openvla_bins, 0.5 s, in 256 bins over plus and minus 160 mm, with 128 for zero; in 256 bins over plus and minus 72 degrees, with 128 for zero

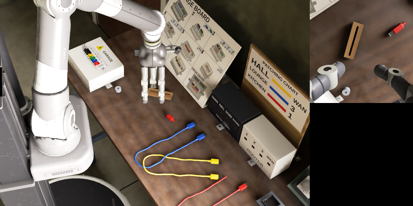R -4 -99 1838, 3 63 77, -1 77 -63, 48, tips 0 -39 176, 30 125 157, 0 32 178, -30 124 158. Camera 1521, 0 -62 -79

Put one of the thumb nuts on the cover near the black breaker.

164 176 105 128 162 175 71 128 136 128 128 129 127 128 128 128 128 128 127
